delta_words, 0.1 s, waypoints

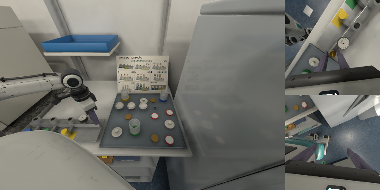R 255 194 -135, 0 100 0, 85 0 -52, 128. L -262 440 312, 0 100 0, -72 0 70, 36. Base. Head 31 40. Camera 1373, 0 64 77, 100 0 0

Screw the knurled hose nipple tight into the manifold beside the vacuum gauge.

R right 0 L away 1 ccw 6 B500500500 E498500
